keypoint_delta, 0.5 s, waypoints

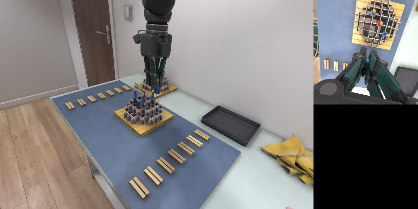R 3 209 482, 0 100 -2, 79 1 61, 7. Camera 1229, 3 53 85, 100 -6 0

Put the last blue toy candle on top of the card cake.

R452512622507501506493501500
